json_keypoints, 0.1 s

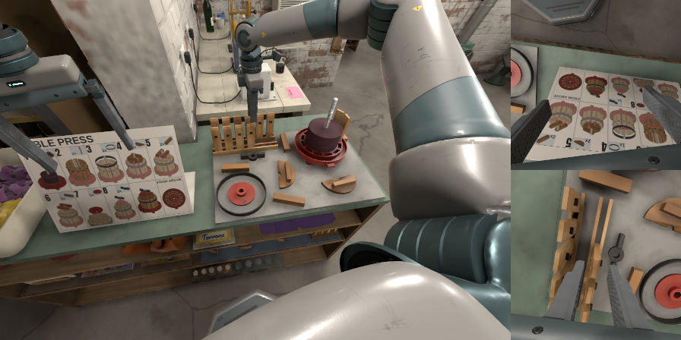R 690 -297 188, 0 -1 -100, -97 23 0, 33. L 520 144 334, 0 0 -100, 0 100 0, 128. Base. Camera 126 -33 609, 58 -28 -76, -44 -90 0
{"right": {"points": [690.6, -296.3, 308.3, 716.0, -303.2, 188.2, 664.6, -291.0, 188.3]}, "left": {"points": [520.2, 144.1, 454.1, 519.9, 218.3, 334.2, 519.9, 70.3, 334.1]}, "base": [0.0, 0.0, 0.000]}

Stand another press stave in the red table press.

{"right": {"points": [691.0, -289.5, 302.1, 716.3, -296.7, 182.1, 665.6, -281.9, 182.2]}, "left": {"points": [520.1, 143.8, 454.2, 519.8, 217.9, 334.3, 519.8, 69.9, 334.1]}, "base": [-0.1, -0.1, 0.000]}
